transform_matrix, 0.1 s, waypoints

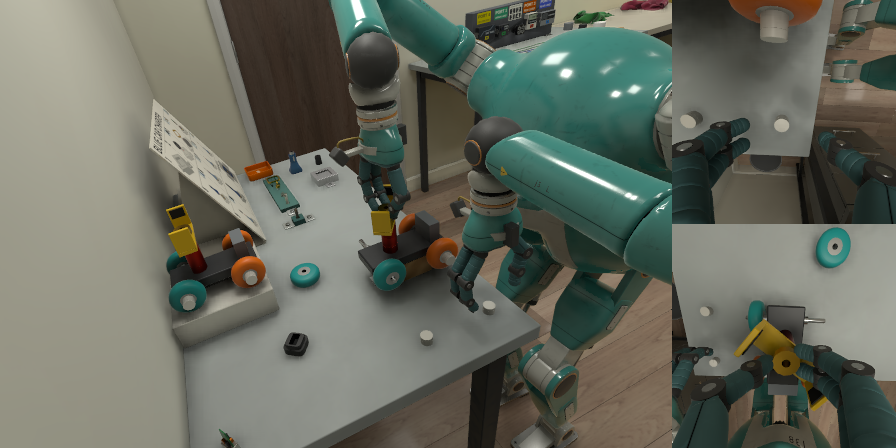R 436 -1 154, 0 0 -100, 9 -100 0, 20, tips 0 -19 145, 12 19 146, -12 19 146. L 348 160 48, 0 7 -100, -100 1 0, 72, tips 0 45 145, 12 -44 147, -12 -44 146. Base. Camera 679 493 489, -24 -80 -54, -91 38 -16
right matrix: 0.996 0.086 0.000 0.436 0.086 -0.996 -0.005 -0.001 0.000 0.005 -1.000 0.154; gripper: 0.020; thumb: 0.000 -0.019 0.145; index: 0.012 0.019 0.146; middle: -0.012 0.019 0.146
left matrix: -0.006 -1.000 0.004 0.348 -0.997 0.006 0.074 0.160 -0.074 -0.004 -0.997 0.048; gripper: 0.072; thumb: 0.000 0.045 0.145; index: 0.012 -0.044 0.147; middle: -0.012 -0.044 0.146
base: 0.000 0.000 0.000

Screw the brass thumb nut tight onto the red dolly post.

right matrix: 0.995 0.100 0.002 0.437 0.100 -0.995 -0.005 -0.002 0.002 0.005 -1.000 0.154; gripper: 0.029; thumb: 0.000 -0.023 0.145; index: 0.012 0.023 0.146; middle: -0.012 0.023 0.146
left matrix: -0.006 -1.000 0.003 0.349 -0.997 0.006 0.074 0.159 -0.074 -0.003 -0.997 0.049; index: 0.012 -0.045 0.147; middle: -0.012 -0.045 0.146
